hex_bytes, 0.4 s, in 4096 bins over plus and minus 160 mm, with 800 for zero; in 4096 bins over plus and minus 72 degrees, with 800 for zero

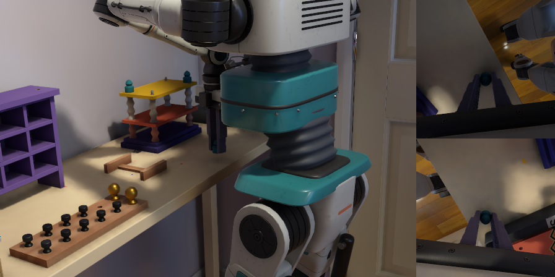R 125 469 1671, 0 100 0, -40 0 92, 25. L 8 472 1459, 0 100 0, 60 0 -80, 26. Base. Camera 510, -1 29 96, 100 4 0

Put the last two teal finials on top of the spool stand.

8CB8C03747FC7FD4BEFFF79B6F94D480680432AFF8800800800
